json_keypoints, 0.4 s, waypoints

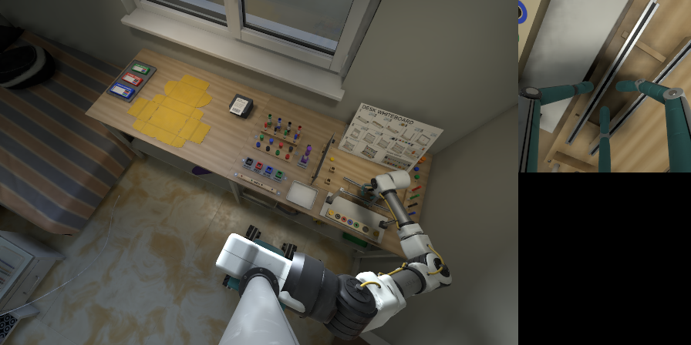R 555 -372 57, 0 0 -100, 100 0 0, 38, tips 0 -26 200, 22 13 200, -22 13 200. Base. Camera 27 13 1254, 33 16 -93, 42 -91 -1
{"arm": {"points": [555.5, -372.1, 176.5, 526.1, -372.3, 56.6, 584.6, -372.3, 56.5], "thumb": [0.0, -25.5, 199.6], "index": [22.4, 12.7, 199.7], "middle": [-22.1, 12.9, 199.5]}, "base": [0.0, 0.0, 0.000]}

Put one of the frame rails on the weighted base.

{"arm": {"points": [556.1, -373.5, 144.3, 526.8, -372.5, 24.2, 585.6, -372.6, 24.3], "thumb": [0.0, -25.4, 199.6], "index": [22.3, 12.7, 199.7], "middle": [-22.4, 13.1, 199.7]}, "base": [0.1, -0.1, 0.000]}
